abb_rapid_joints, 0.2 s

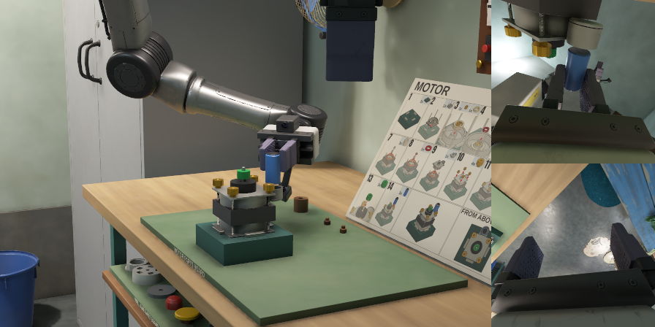R joints 52 61 -60 122 73 -95 55, 419 -300 361, 0 0 -100, 0 -100 0, 94. L joints -3 29 -11 81 109 -97 73, 319 230 160, -25 -96 -13, 97 -25 0, 23. Torso joints 590. Base. Camera 400 -1014 418, -10 97 -21, 99 10 0
T_ROB_R: MoveAbsJ [51.7,61.3,-60.2,122.0,72.7,-95.0,55.2], vmax, fine, tool0;
T_ROB_R: g_MoveTo 94.0;
T_ROB_L: MoveAbsJ [-2.6,28.7,-10.8,81.3,108.9,-96.7,73.2], vmax, fine, tool0;
T_ROB_L: g_MoveTo 23.3;
Set_torso [590.1];
Set_base [0.0,0.0,0.0];

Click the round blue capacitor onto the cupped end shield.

T_ROB_L: MoveAbsJ [-2.5,28.6,-10.9,80.7,108.7,-96.8,72.7], vmax, fine, tool0;
T_ROB_L: g_MoveTo 13.4;
